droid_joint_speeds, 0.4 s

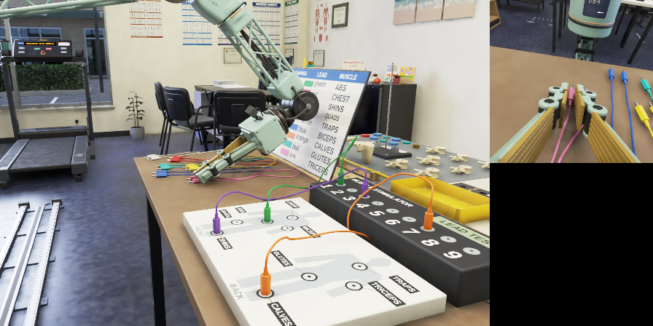R joints 4 76 64 -4 99 -3, 716 -68 806, -86 -2 -51, -2 100 0, 12. Torso joints 164. Base. Camera 454 -1122 1117, 33 91 -25, 94 -34 0

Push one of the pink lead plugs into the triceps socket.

[0.02, -0.11, 0.06, -0.02, 0.04, -0.01, 1.00, 0.000, 0.000, 0.000, 0.000]
